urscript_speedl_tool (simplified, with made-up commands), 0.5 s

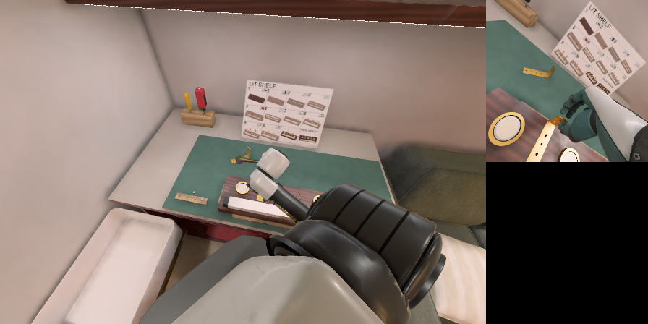R 91 596 404, 0 100 -3, 17 3 98, 14, tips 15 33 124, 24 62 126, 6 61 125, -10 41 64, -22 40 58. Base. Head -38 52. Camera 711, 0 79 61, 100 0 0

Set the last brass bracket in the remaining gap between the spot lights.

speedl(in_tool([0.071, 0.123, -0.056, -0.03, 0.01, 0.79]), a=5)
rq_move(213)
set_thumb([0.000, 0.000, 0.000])
set_index([0.000, 0.000, 0.000])
set_middle([0.000, 0.002, 0.000])
set_ring([0.000, -0.001, 0.002])
set_little([0.000, 0.000, 0.002])
set_base([0.000, 0.000, 0.000])
set_head([0.00, 0.00])
